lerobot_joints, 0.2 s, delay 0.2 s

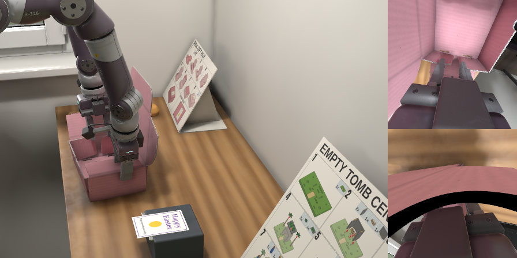R joints -3 46 32 85 50 24 -45, 448 -98 927, 0 31 -95, 2 -95 -31, 53. L joints -14 47 22 99 -5 9 -69, 432 96 932, 6 0 -100, -100 -1 -6, 37. Torso joints 857. Base. Camera 173 -1297 1673, 32 83 -46, 93 -36 1
{"right_j1.pos": -3.3, "right_j2.pos": 46.0, "right_j3.pos": 32.1, "right_j4.pos": 85.1, "right_j5.pos": 50.3, "right_j6.pos": 23.6, "right_j7.pos": -45.3, "right_grip.pos": 56, "left_j1.pos": -14.4, "left_j2.pos": 47.4, "left_j3.pos": 21.7, "left_j4.pos": 98.6, "left_j5.pos": -5.5, "left_j6.pos": 8.8, "left_j7.pos": -69.4, "left_grip.pos": 39, "t1.pos": 856.8, "forward.pos": 0.0, "left.pos": 0.0, "turn_left.pos": 0.0}

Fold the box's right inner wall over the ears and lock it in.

{"right_j1.pos": -9.5, "right_j2.pos": 54.8, "right_j3.pos": 20.7, "right_j4.pos": 89.9, "right_j5.pos": 26.0, "right_j6.pos": 14.8, "right_j7.pos": -16.6, "right_grip.pos": 37, "left_j1.pos": -14.2, "left_j2.pos": 48.7, "left_j3.pos": 21.4, "left_j4.pos": 97.6, "left_j5.pos": -4.1, "left_j6.pos": 9.5, "left_j7.pos": -71.0, "left_grip.pos": 40, "t1.pos": 855.9, "forward.pos": 0.0, "left.pos": 0.0, "turn_left.pos": 0.0}
